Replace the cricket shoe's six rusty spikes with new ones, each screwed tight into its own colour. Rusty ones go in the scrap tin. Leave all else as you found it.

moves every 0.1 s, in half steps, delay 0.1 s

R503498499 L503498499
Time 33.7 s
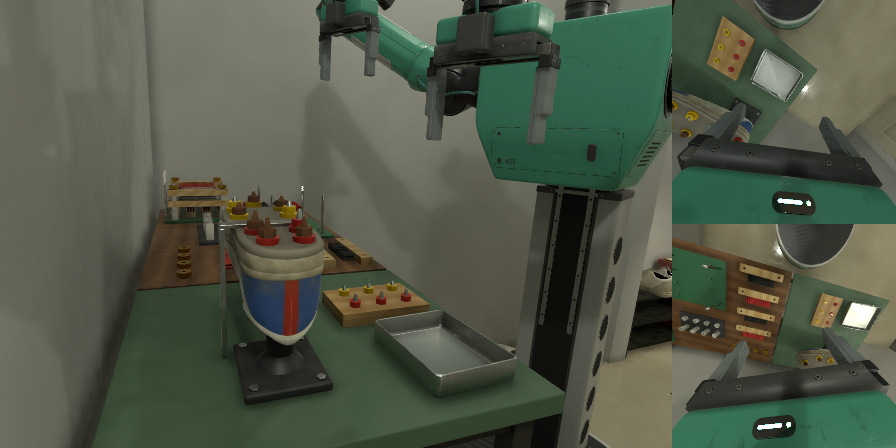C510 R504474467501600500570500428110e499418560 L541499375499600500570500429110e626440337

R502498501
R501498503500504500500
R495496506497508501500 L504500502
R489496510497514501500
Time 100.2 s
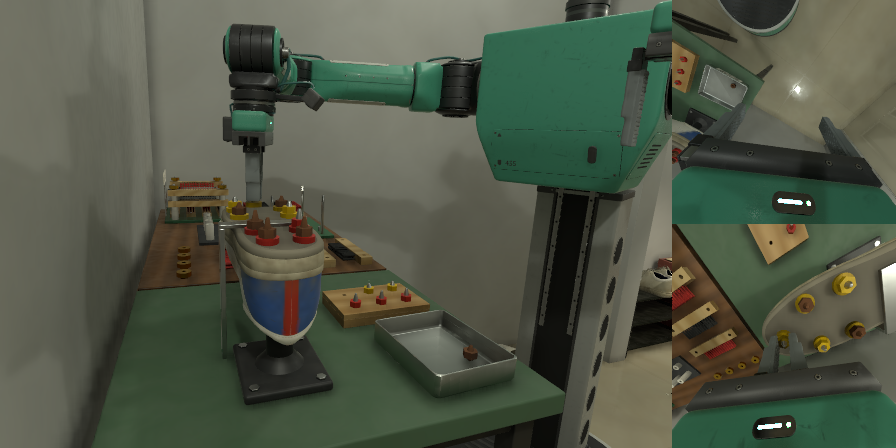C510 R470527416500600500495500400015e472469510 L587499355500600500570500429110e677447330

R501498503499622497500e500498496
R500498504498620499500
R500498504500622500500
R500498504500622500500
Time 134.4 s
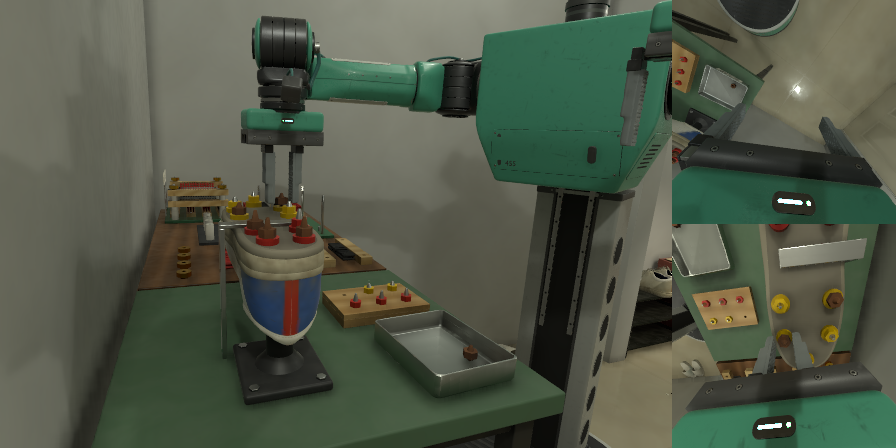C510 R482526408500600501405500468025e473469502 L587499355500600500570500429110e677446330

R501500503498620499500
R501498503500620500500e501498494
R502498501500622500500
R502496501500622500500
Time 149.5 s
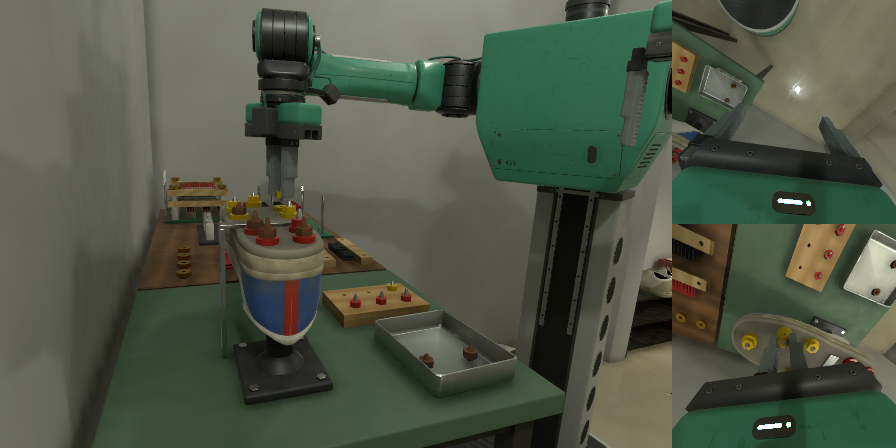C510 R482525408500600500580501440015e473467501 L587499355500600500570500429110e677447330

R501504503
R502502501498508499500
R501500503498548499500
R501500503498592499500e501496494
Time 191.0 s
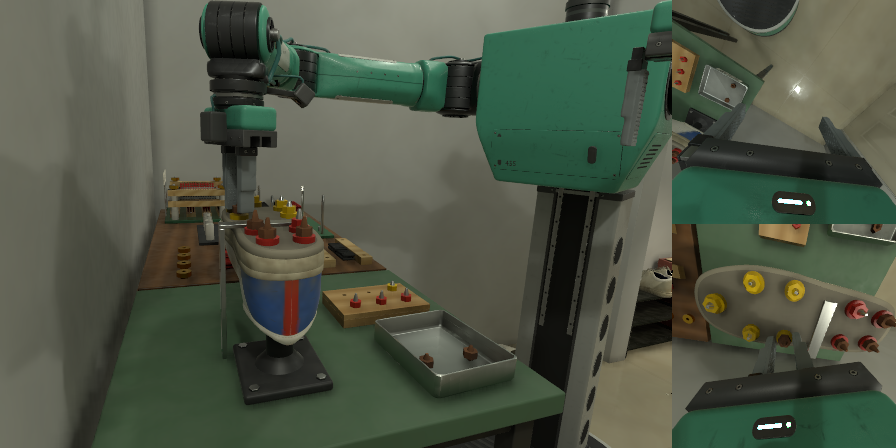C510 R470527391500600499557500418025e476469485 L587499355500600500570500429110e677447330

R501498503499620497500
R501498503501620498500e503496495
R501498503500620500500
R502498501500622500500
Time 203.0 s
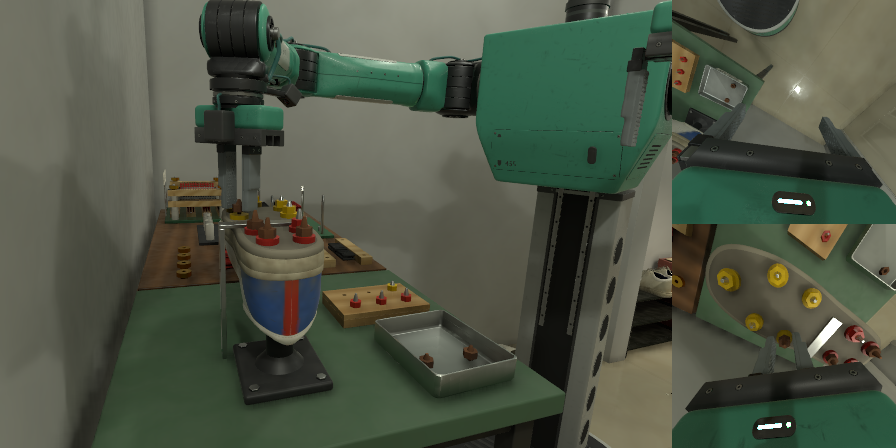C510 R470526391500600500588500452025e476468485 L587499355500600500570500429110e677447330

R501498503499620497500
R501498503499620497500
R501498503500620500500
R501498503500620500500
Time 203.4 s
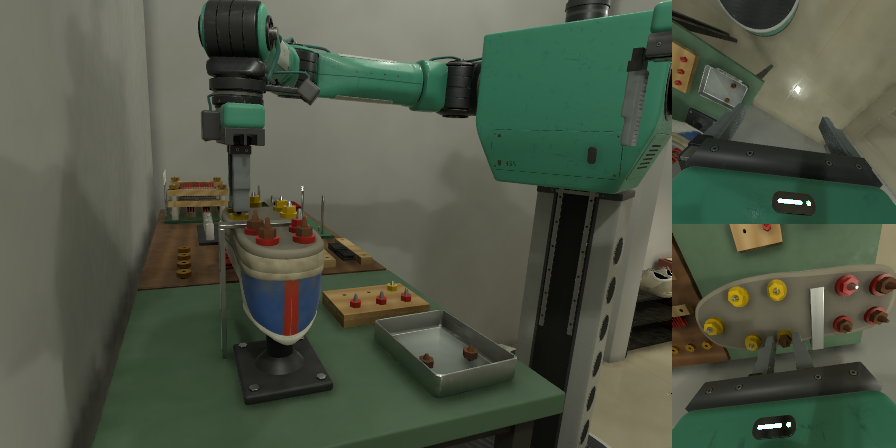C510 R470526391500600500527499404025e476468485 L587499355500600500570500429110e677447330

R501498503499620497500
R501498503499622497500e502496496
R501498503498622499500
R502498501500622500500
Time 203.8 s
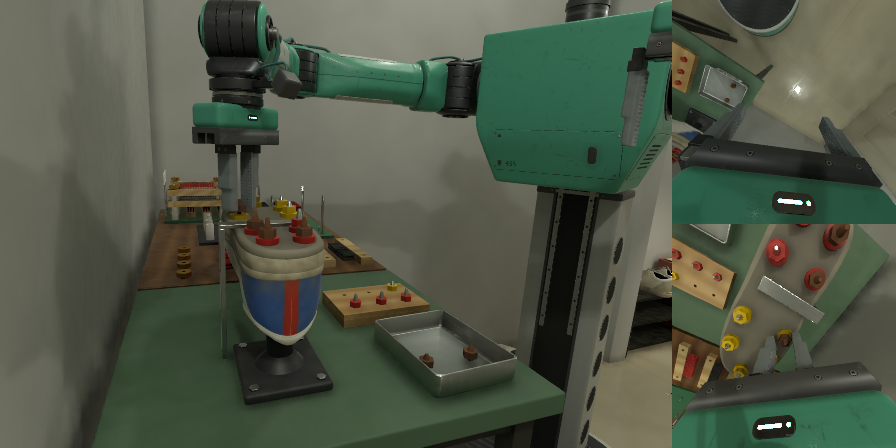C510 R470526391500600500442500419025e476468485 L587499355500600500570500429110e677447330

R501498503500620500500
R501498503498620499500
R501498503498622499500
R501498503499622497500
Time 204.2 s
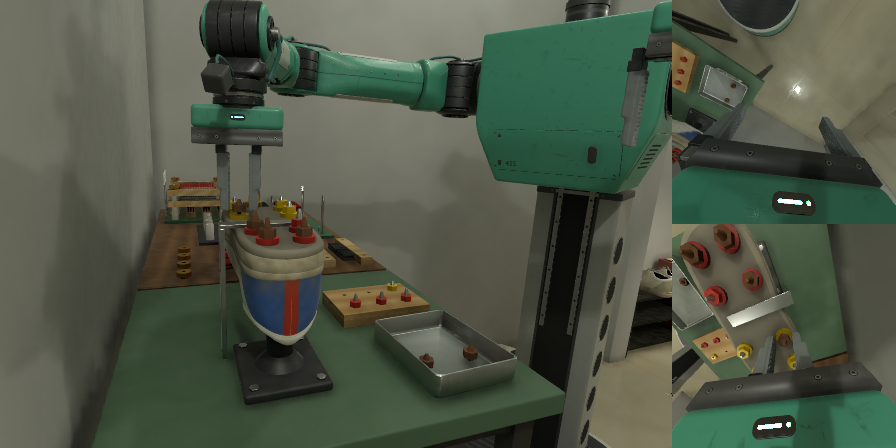C510 R470526391500600499400500495025e476467485 L587499355500600500570500429110e677447330

R501498503501620498500e503492493
R501498503501622498500
R502496501500622500500
R501498503498622499500
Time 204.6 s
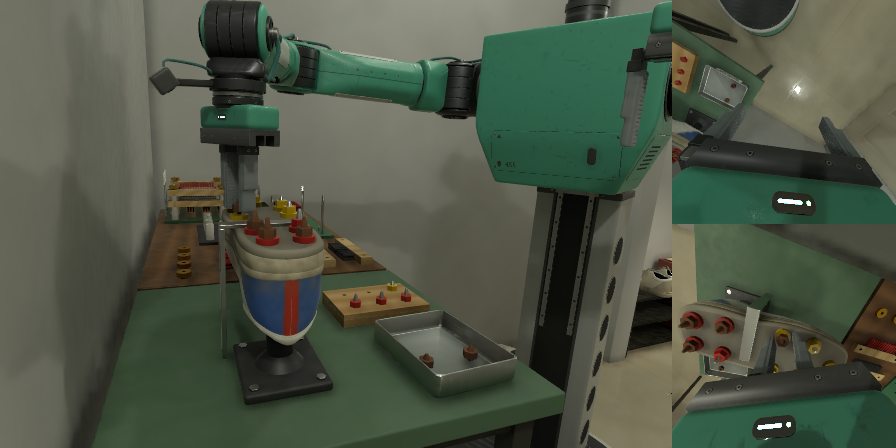C510 R470526391500600500434500575025e476466485 L587499355500600500570500429110e677447330

R501498503498622499500
R501498503501620498500
R501498503501620498500
R499500502500618500500
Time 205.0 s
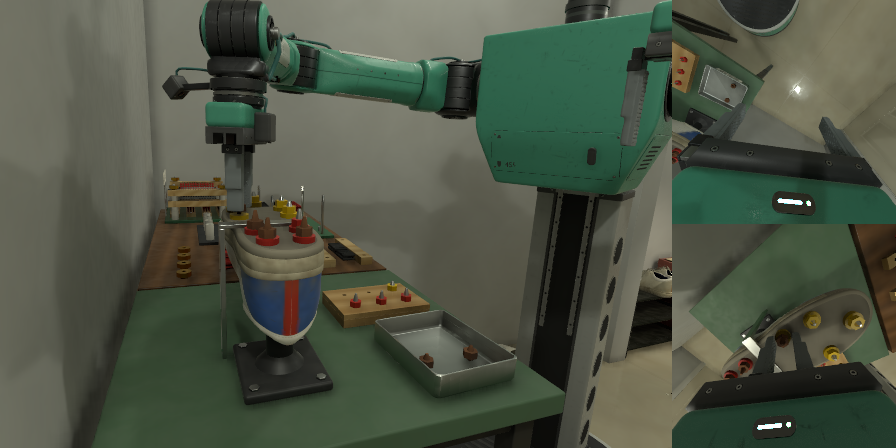C510 R470526391500600500518500598025e476466485 L587499355500600500570500429110e677447330

R501498503498604499500
R502498501498584499500
R501498503500550500500
R501498503500518500475
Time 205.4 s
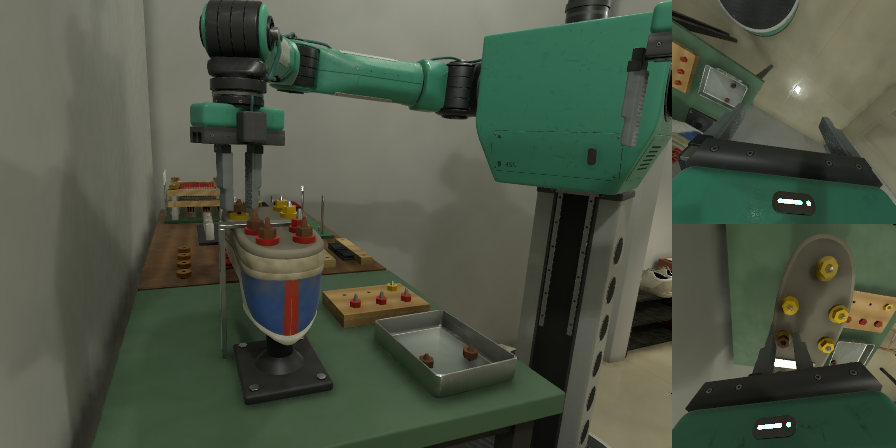C510 R470526391500600499581501559025e476466485 L587499355500600500570500429110e677447330

hold
hold
hold
hold
hold
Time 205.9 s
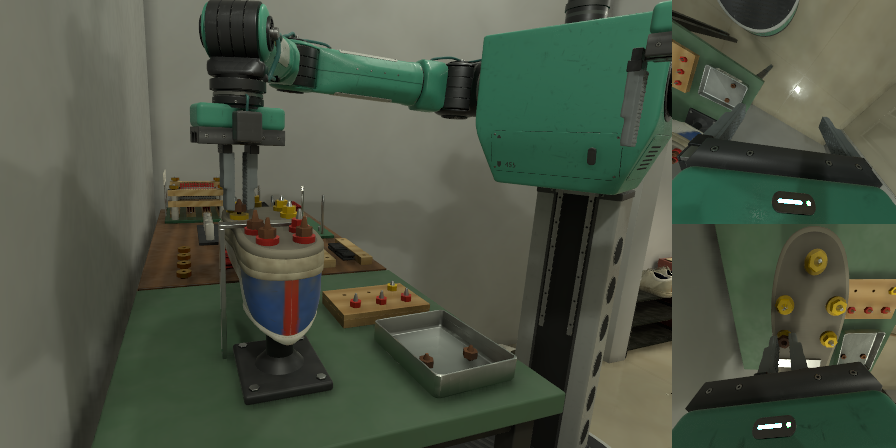C510 R470526391500600499585501552015e476466485 L587499355500600500570500429110e677447330

R503498504500452500500e502496492
R503498504502404501500
R503498504502384501500
R503498504502382501500
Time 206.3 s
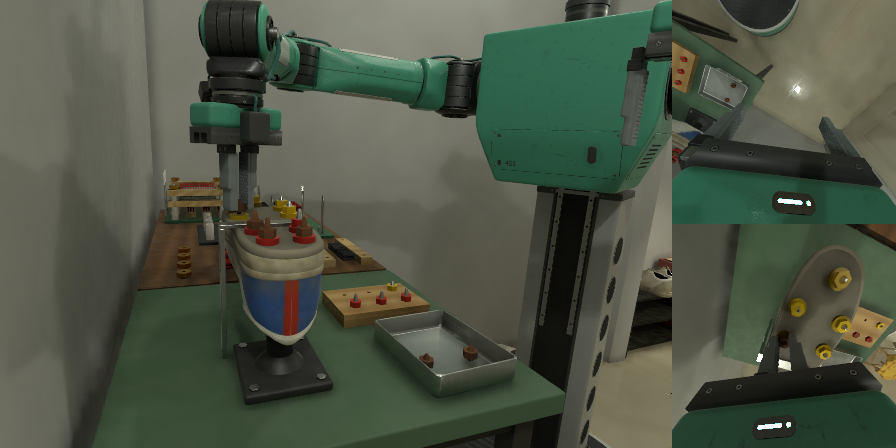C510 R470526391500600500555501584015e476465485 L587499355500600500570500429110e677447330

R503498504500380500500
R503498504499382502500
R504498506499380502500
R504498506501382503500
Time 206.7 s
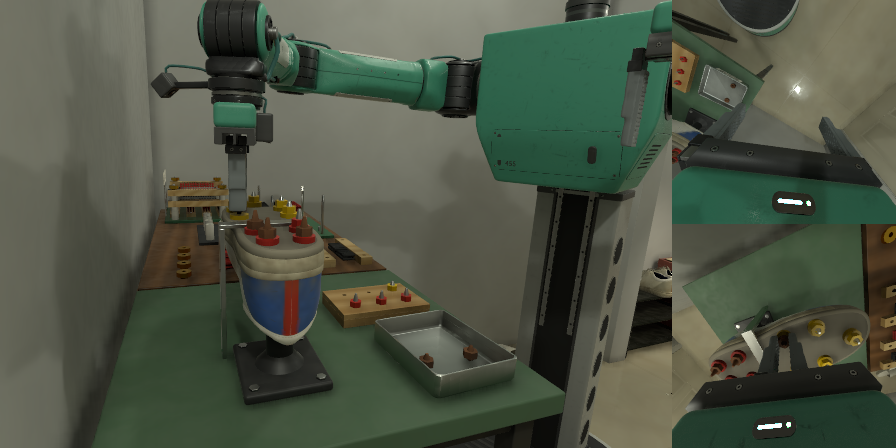C510 R470526390500600499472501596015e476466485 L587499355500600500570500429110e677447330

R504498506502382501500
R504498506502380501500
R504498506502380501500
R503498508502380501500e502502496
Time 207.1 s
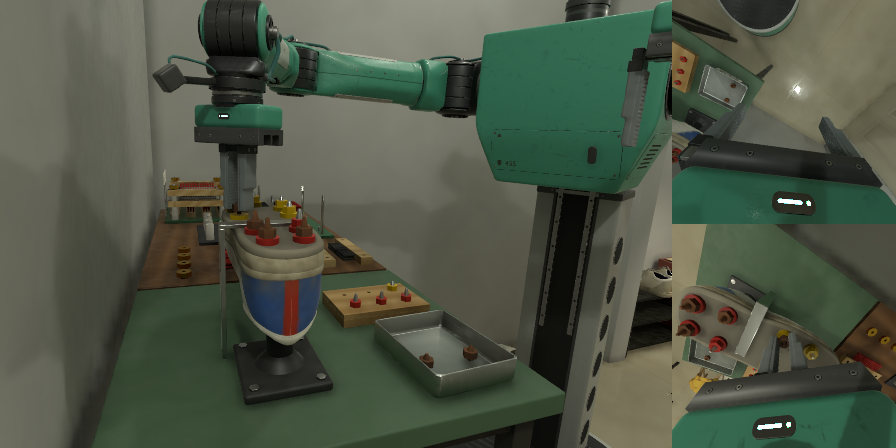C510 R470526390500600499409500540015e476467485 L587499355500600500570500429110e677447330

R501498507500382500500
R501498507502382501500
R501498507501382503500
R501498507501382503500
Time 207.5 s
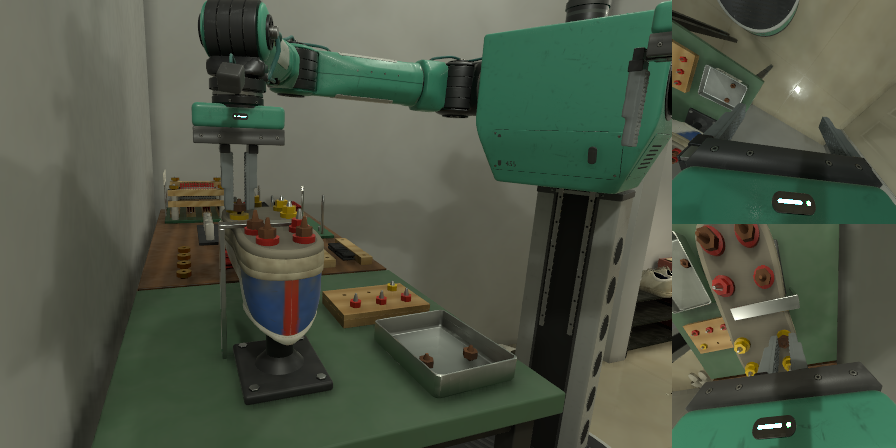C510 R470526390500600500410500457015e476468485 L587499355500600500570500429110e677447330

R499498506501382503500
R499498506502382501500e503496495
R499496506502382501500
R499494506501380503500
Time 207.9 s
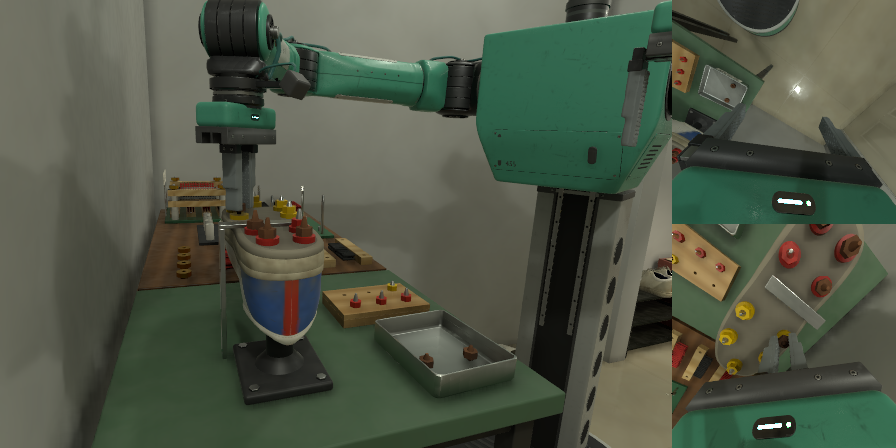C510 R470526390501600500475500403015e476468485 L587499355500600500570500429110e677447330

R499494506499382502500
R499492506499388502500
R497490505499410502500
R500492504499438502500
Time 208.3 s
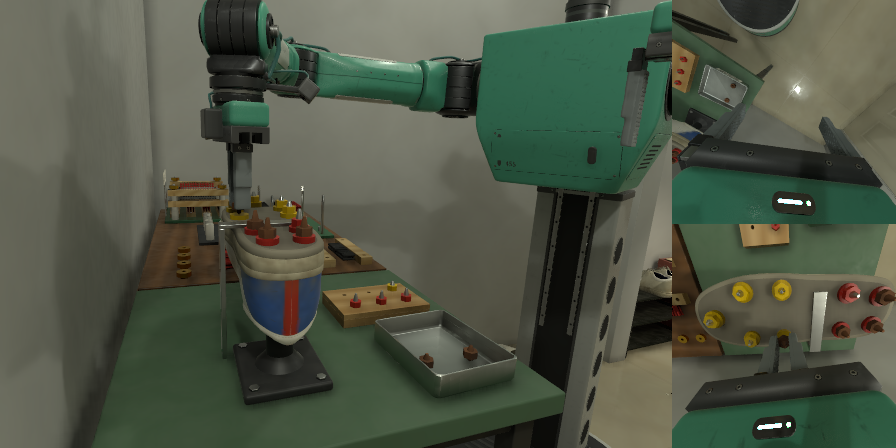C510 R470525391500600499554499416015e476468485 L587499355500600500570500429110e677447330

R501496503500468500500
hold
hold
hold
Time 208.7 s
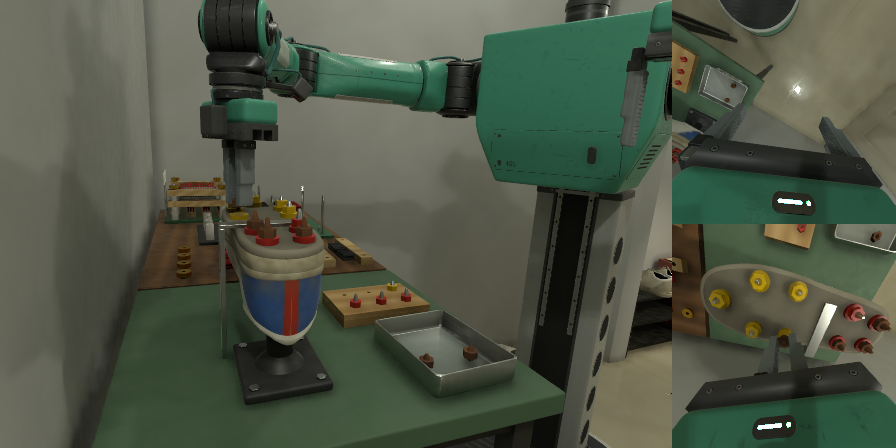C510 R470525391500600500570499429015e476468485 L587499355500600500570500429110e677447330

R501476503500504500500
R509456500500508500500
R549460490500510500500
R592484479500512500500
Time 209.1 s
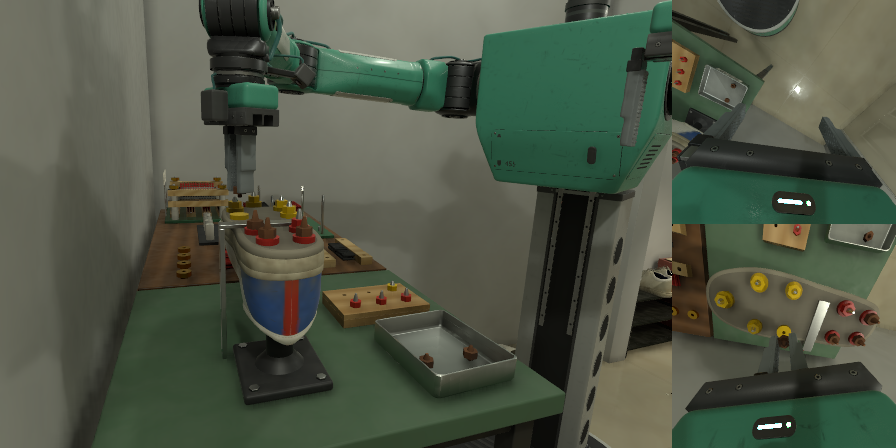C510 R471519391500600499567499426015e476466485 L587499355500600500570500429110e677447330

R615510473500514500500
R620528471500514500500
R618542472500514500500e519512451
R615548473500514500500
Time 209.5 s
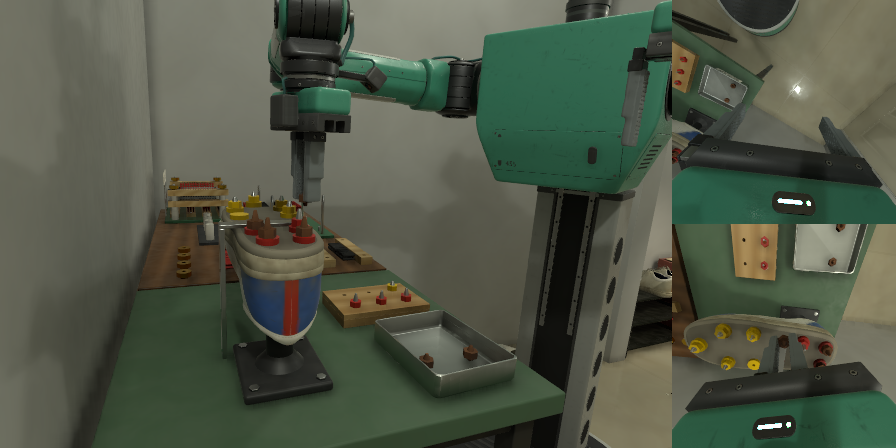C510 R496523385500600500559500420015e479466479 L587499355500600500570500429110e677447330

R612552474500514500500
R611556476501514498500
R607564476499514497500
R600570477498514499500
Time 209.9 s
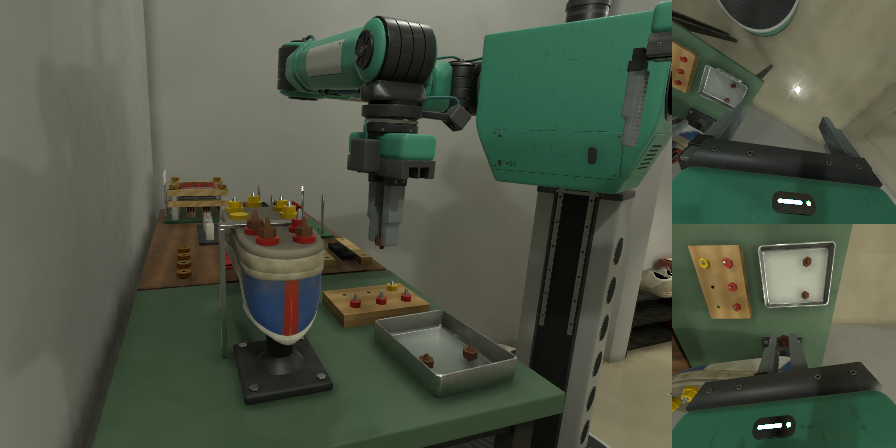C510 R520535379500600501550501414015e484470467 L587499355500600500570500429110e677447330

R589578480500512500500
R576580485500512500500
R548572492498512499500
R521556497498508499500
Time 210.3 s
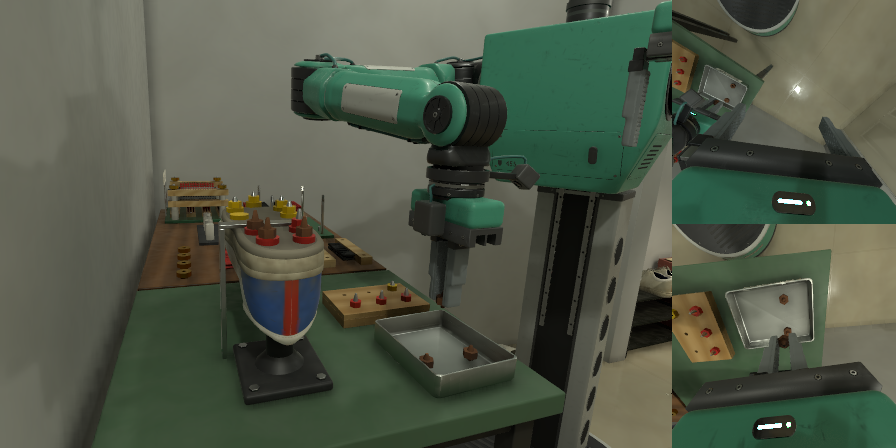C510 R538551375500600501542501409015e492480456 L587499355500600500570500429110e677447330

R505538503500504500500
R501522503
R501510503
hold
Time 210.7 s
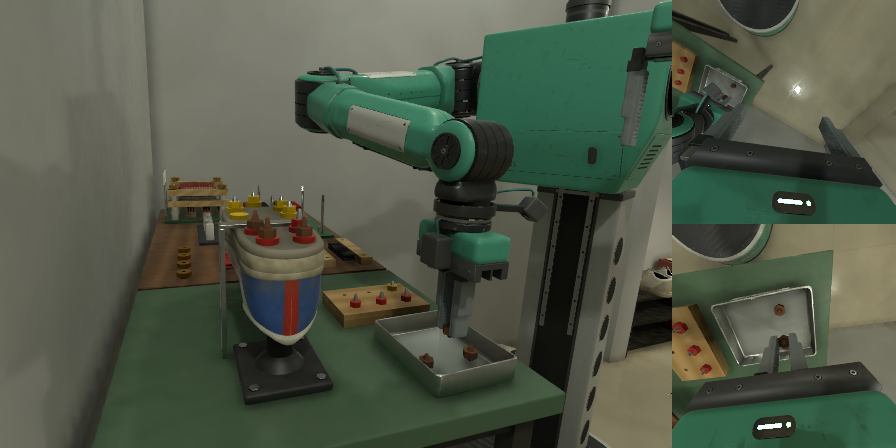C510 R539559374500600501539501408015e494485454 L587499355500600500570500429110e677447330

hold
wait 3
R505512504498500499500
R508526506
R506534507
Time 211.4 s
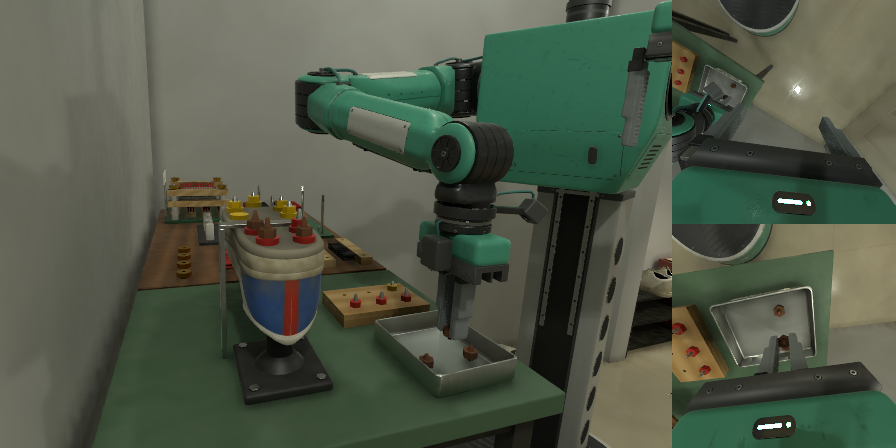C510 R540560374500600500539500408015e494486454 L587499355500600500570500429110e677447330

R501532503
R501524503
R501514503500500500510
R499506502499500502508
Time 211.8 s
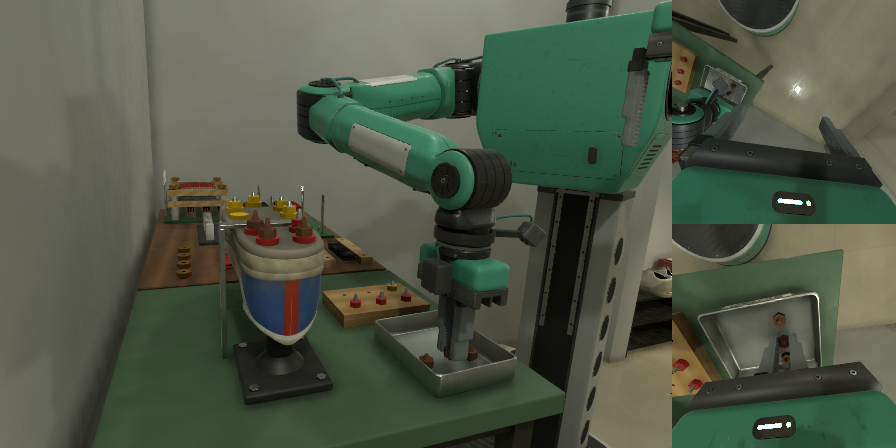C510 R541567375500600500539500408015e495490454 L587499355500600500570500429110e677447330

hold
hold
hold
hold
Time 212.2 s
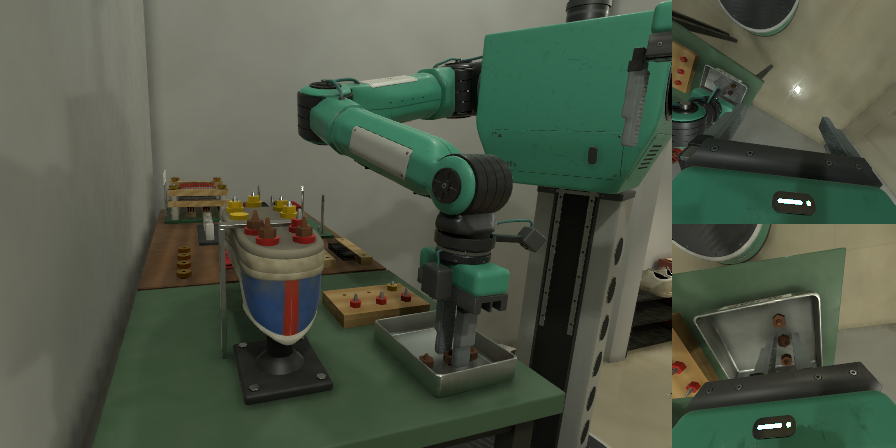C510 R540568375500600500539500408023e495490454 L587499355500600500570500429110e677447330

hold
hold
hold
hold
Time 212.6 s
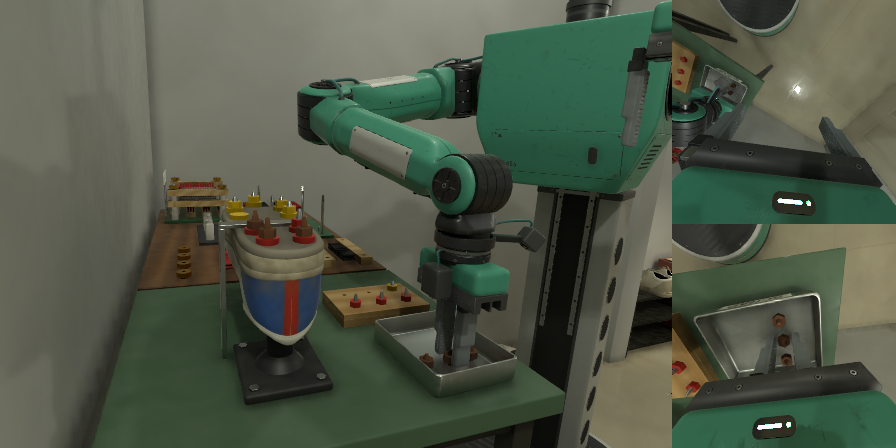C510 R540568375500600500539500408023e495490454 L587499355500600500570500429110e677447330

hold
hold
R500478504
R498458513
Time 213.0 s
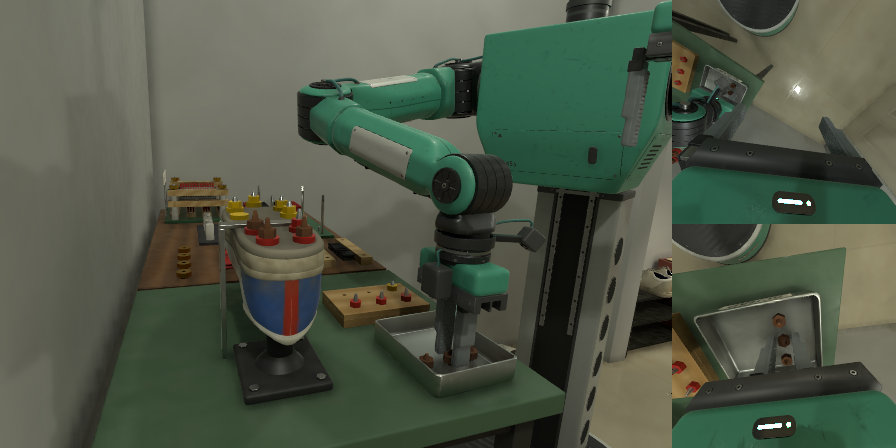C510 R540568375500600500539500408023e495490454 L587499355500600500570500429110e677447330

R491450547500502500500
R484456585501502498505
R474466610499504497500
R472474620
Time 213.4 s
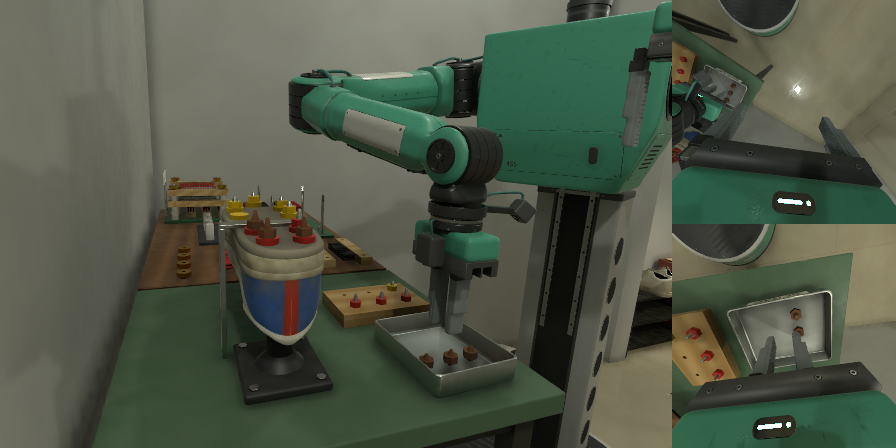C510 R539559384500600500539500408028e489485461 L587499354500600500570500429110e677447330

R474482620
R475488619502502501500
R474494614
R478500607503502499500e473490594
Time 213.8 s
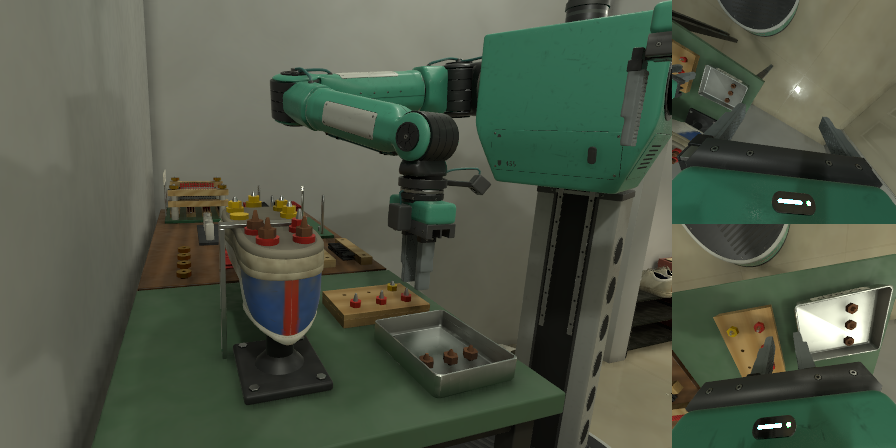C510 R532555408500600499537499407028e478482483 L587499355500600500570500429110e677447330

R483508583
R487512556500502500500
R495516529
R498516513
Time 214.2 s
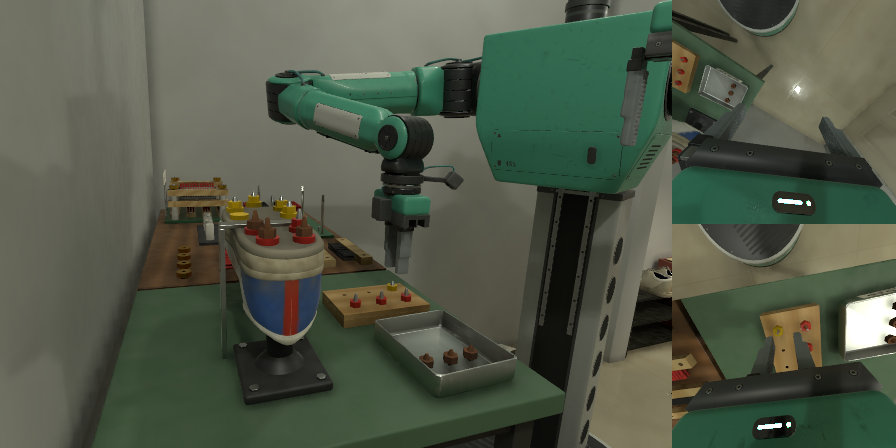C510 R528556426500600499536499407028e473481499 L587499355500600500570500429110e677447330

R501510503
hold
hold
hold
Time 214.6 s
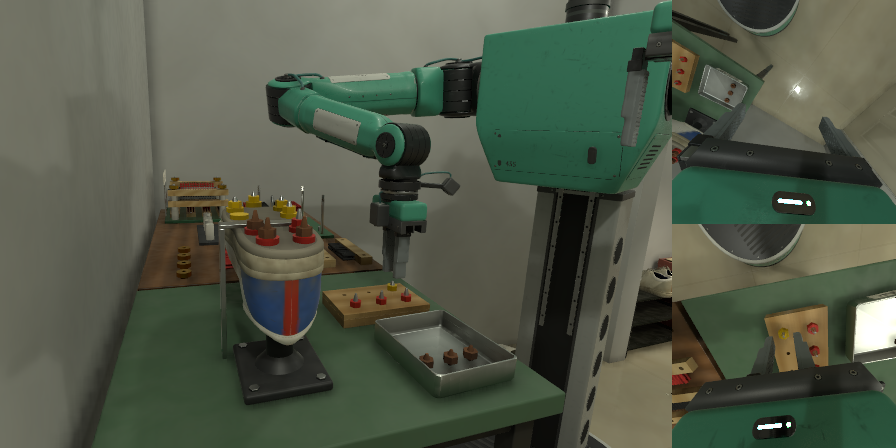C510 R528559427500600499536499407028e473482500 L587499355500600500570500429110e677447330

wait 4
R500498500
hold
hold
hold
R501512503502498501500
R499524502
R499530502
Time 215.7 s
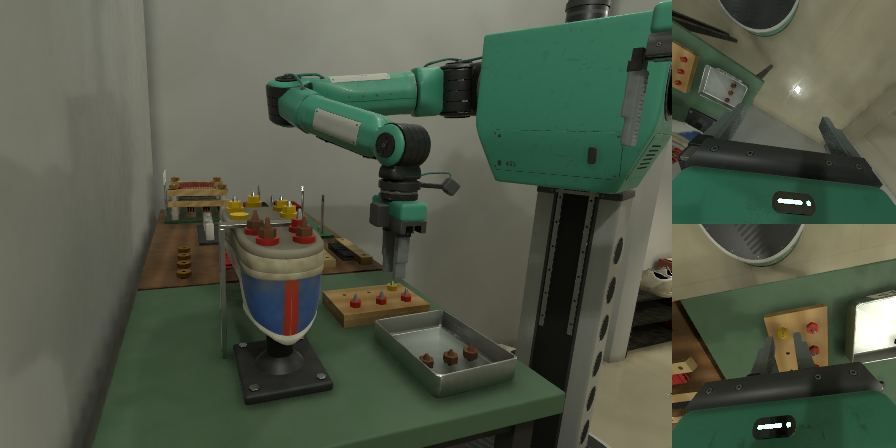C510 R528560427500600500536500407028e473483500 L587499355500600500570500429110e677447330

R501526503500498500500
R501516503
R501506503
hold
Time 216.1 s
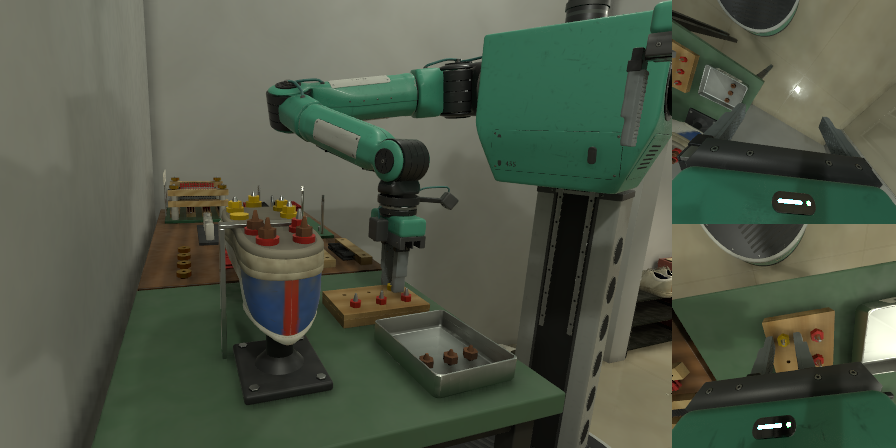C510 R528565427500600501537500407028e474486499 L587499355500600500570500429110e677447330

hold
R500500500500500500472
hold
hold
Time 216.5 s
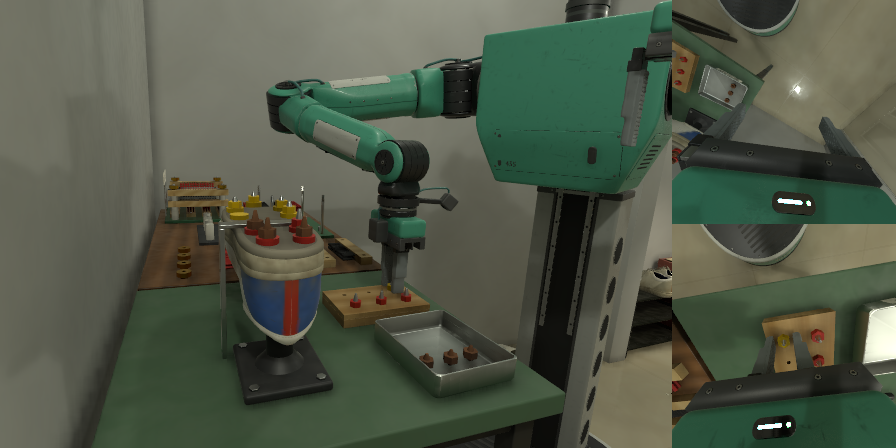C510 R528565427500600501537500407016e474486499 L587499355500600500570500429110e677447330

R501498503
hold
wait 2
R501476503500498500500
R498448499500494500500
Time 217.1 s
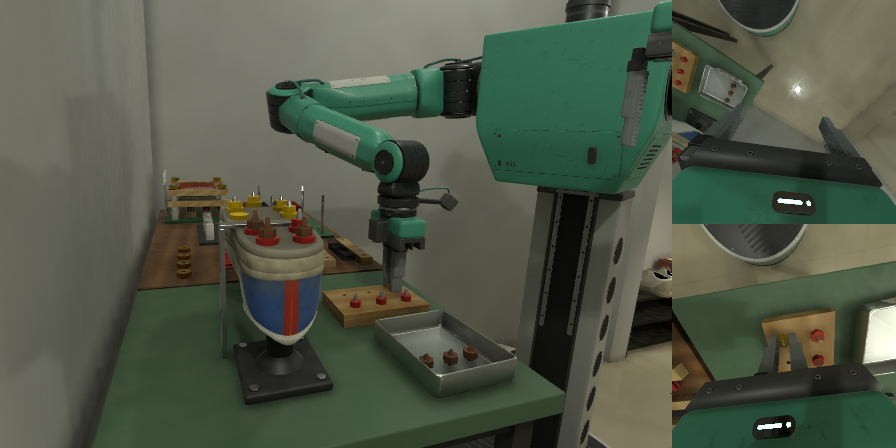C510 R528565427500600501537501407015e474486499 L587499355500600500570500429110e677447330

R477422487500490500500
R455406474500486500500
R438406464500486500500e496442505 Le496502498
R424412455500486500500e497448501
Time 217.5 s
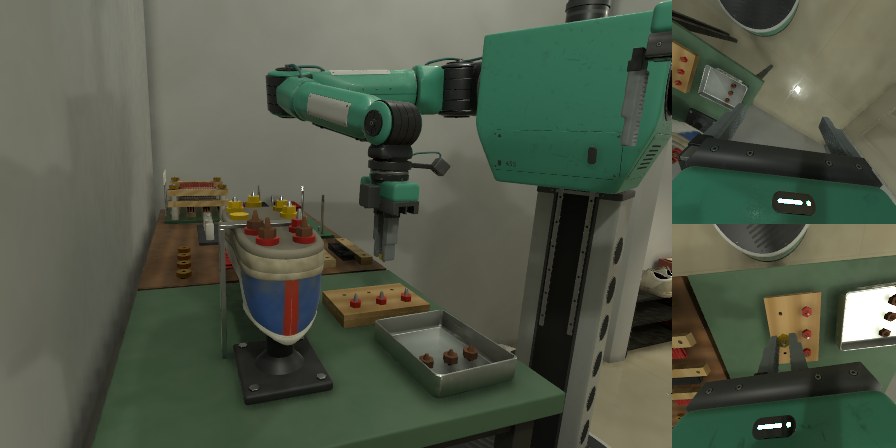C510 R521548423500600500545500411015e473478501 L587499355500600500570500429110e677447330

R417418451500486500500e500458496 Le496498500
R413422450499486502500e502462492
R412426447499486502500
R410430446499486502500
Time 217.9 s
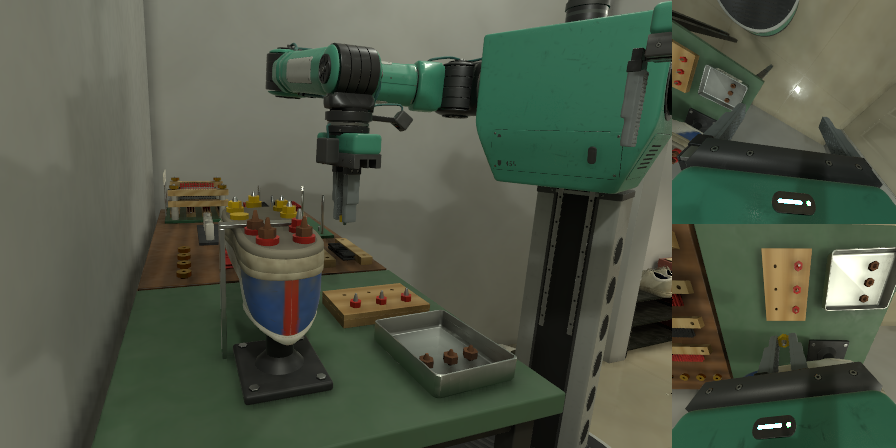C510 R503531412500600500554500416015e473467500 L587499355500600500570500429110e677447330

R407436445499486502500
R404442445499486502500
R404454445499486502500
R410468446497486501500
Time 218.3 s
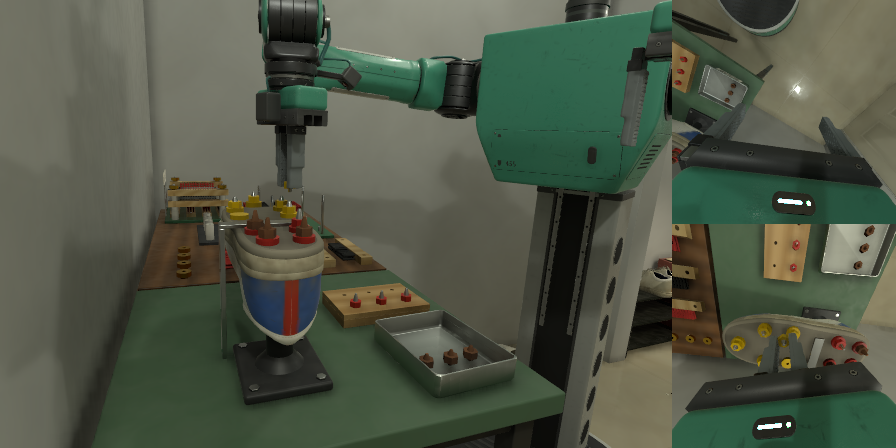C510 R483518399500600500563500422015e474462494 L587499355500600500570500429110e677447330

R433494459499488502500
R458516476499492502500
R480524491
R494520499
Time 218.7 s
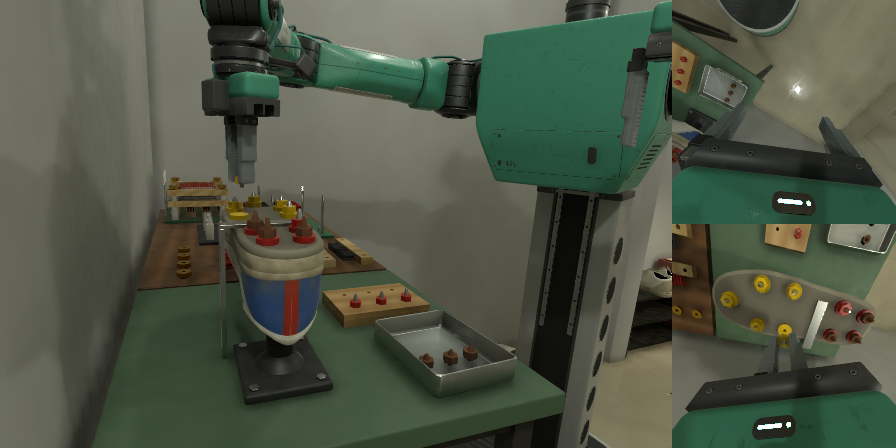C510 R470518391500600500568500427015e477463485 L587499355500600500570500429110e677447330

R501512503
hold
hold
hold
hold
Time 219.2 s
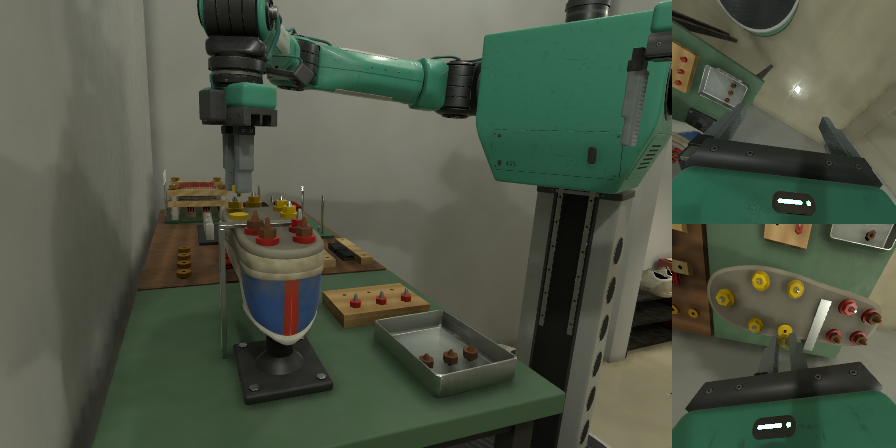C510 R470520391500600500568500427015e477464485 L587499355500600500570500429110e677447330

hold
hold
R502498505
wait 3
R503506499
R503516499
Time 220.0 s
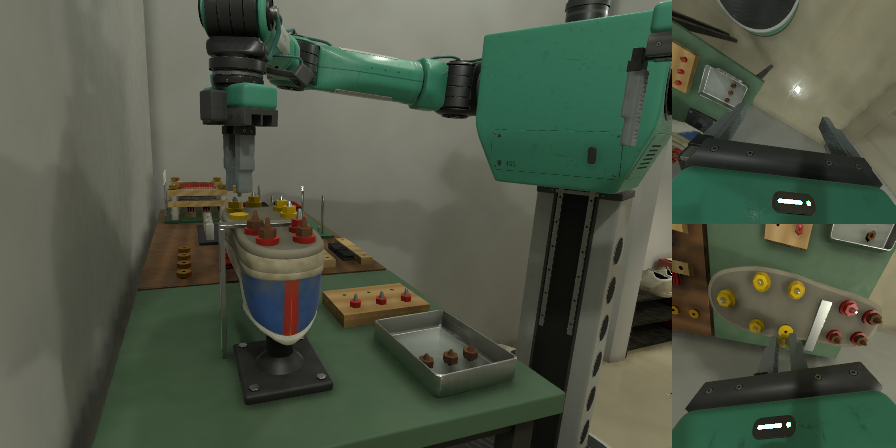C510 R470520391500600500568500427015e476464485 L587499355500600500570500429110e677447330

R503522499
R500518500
R501514503
R501510503
